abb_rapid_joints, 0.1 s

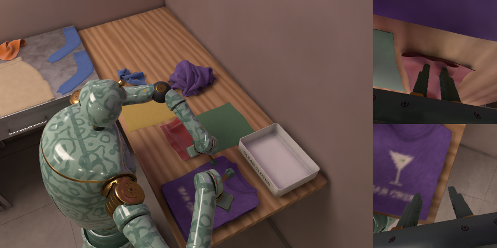R joints 70 86 -39 138 129 -115 58, 394 -349 986, 27 0 -96, 49 -86 13, 50. L joints 104 -11 -114 71 136 -119 32, 472 -1 822, -1 50 -87, -100 -2 0, 20. Torso joints 235. Base. Camera 106 -721 1984, 27 59 -77, 89 -45 -3
T_ROB_R: MoveAbsJ [70.2,85.9,-38.9,137.6,128.8,-115.4,57.8], vmax, fine, tool0;
T_ROB_R: g_MoveTo 49.7;
T_ROB_L: MoveAbsJ [104.3,-11.2,-114.5,71.4,136.3,-119.1,32.3], vmax, fine, tool0;
T_ROB_L: g_MoveTo 20.0;
Set_torso [235.3];
Set_base [0.0,0.0,0.0];

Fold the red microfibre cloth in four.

T_ROB_R: MoveAbsJ [70.2,85.8,-39.0,137.5,128.6,-115.5,57.8], vmax, fine, tool0;
T_ROB_L: MoveAbsJ [105.5,-8.7,-112.4,74.4,135.2,-117.2,32.1], vmax, fine, tool0;
T_ROB_L: g_MoveTo 28.0;
Set_base [0.1,-0.2,0.0];
